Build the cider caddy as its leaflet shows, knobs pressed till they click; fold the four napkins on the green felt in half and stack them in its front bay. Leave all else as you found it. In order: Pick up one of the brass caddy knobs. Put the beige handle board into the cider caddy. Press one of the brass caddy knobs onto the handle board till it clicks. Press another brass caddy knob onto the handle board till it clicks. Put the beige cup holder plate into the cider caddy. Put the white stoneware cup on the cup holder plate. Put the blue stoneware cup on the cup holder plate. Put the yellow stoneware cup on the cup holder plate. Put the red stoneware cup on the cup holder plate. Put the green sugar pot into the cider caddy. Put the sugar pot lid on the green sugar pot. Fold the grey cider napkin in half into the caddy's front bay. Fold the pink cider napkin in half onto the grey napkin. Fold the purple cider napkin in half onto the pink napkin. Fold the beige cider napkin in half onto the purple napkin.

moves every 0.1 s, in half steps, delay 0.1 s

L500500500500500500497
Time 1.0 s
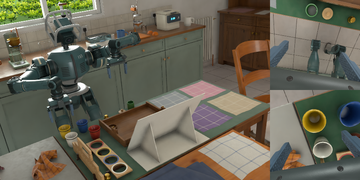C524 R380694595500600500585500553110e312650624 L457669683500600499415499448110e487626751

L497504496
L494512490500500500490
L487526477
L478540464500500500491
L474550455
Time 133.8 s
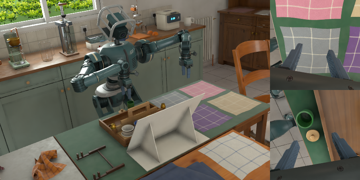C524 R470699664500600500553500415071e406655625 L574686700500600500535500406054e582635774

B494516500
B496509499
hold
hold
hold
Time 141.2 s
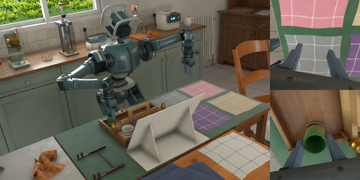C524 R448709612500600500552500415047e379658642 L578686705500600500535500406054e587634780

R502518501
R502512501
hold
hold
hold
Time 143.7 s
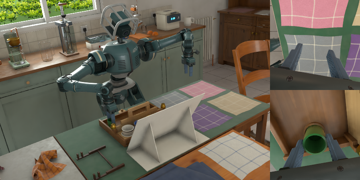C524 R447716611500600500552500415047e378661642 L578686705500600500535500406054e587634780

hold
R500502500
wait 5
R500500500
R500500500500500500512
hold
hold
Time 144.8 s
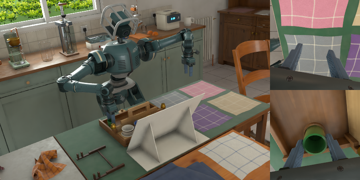C524 R447717611500600500552500415056e378661642 L578686706500600500535500406054e587634780

hold
R500494500
R500482500
R500470500
R500460500
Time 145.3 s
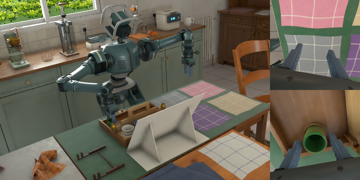C524 R447715611500600500552500415059e378660642 L578686705500600500535500406054e587634780

R500460500
R500470500
R500482500
R500492500
hold
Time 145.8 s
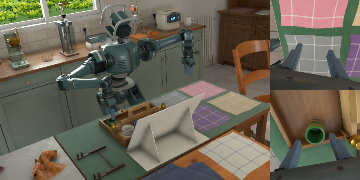C524 R447706611500600500552500415059e378658642 L578686706500600500535500406054e587634780

hold
R502500513
R508500529500500500497
R512500551
R517498572500500500497e492490503
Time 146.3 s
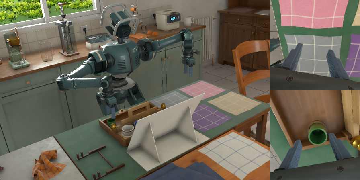C524 R448706616500600500552500415056e378658642 L578686705500600500535500406054e587634780

R519498584e495490502
R520498587501500498497e500500500
R522498588
R520498587502500501497
R520500587
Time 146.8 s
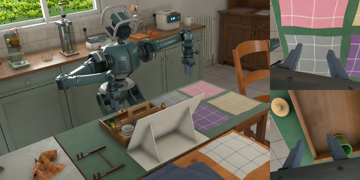C524 R453705639500600500552499415047e379658642 L578686705500600500535500406054e587635780

R519502584502500501497
R517512572
R515524557501500498497
R510534541
R508538529500500500497
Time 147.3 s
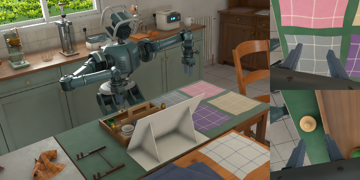C524 R458709658500600500552500415041e386660638 L578686705500600500535500406054e587635780

R506532519
R503522511500498500497
hold
R500504500
hold
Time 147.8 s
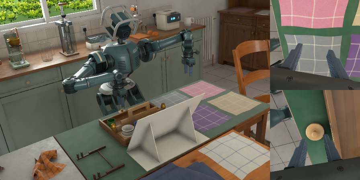C524 R459715662500600500553500415035e387663638 L578686705500600500535500406054e587635780

R500500500
hold
R500504500
R500508500
R500514500
R500520500
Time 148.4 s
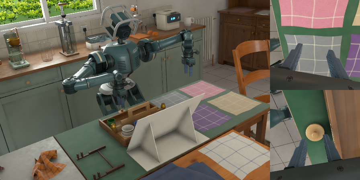C524 R459716662500600500553500415035e387663638 L578686706500600500535500406054e587635780

R500526500
R500528500
R500528500
R500524500
R500518500
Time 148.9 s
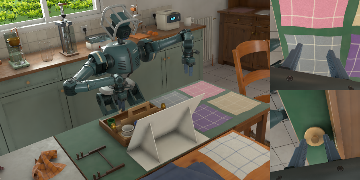C524 R459723662500600500553500415035e387667638 L578686706500600500535500406054e587635780

R500510500
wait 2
R500500500
hold
R500500500500500500497
hold
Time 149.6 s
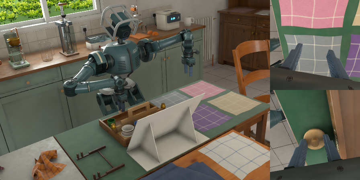C524 R459725662500600500553500415035e387667638 L578686706500600500535500406054e587635780

R500500500500500500497
R500500500500500500497
hold
R500500500500500500497
hold
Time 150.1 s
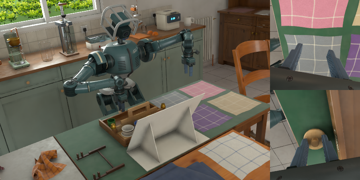C524 R459725662500600500553500415026e387667638 L578686706500600500535500406054e587635780

R500500500500500500497
hold
R500500500500500500497
hold
R500500500500500500497
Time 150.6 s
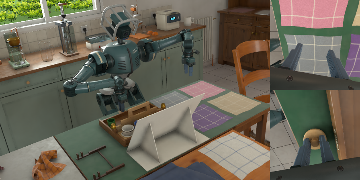C524 R459725662500600500553500415020e387667638 L578686706500600500535500406054e587635780

hold
R500500500500500500497
hold
R500500500500500500497
hold
R500500500500500500497
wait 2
R500492500
R500480500
R500464500
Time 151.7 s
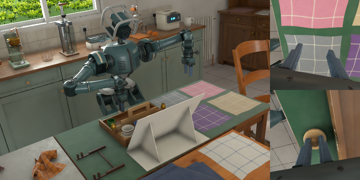C524 R459725662500600500553500415016e387667638 L578686705500600500535500406054e587635780

R500450500
R499442497e504468497
R499442493
R495450475
R489460456
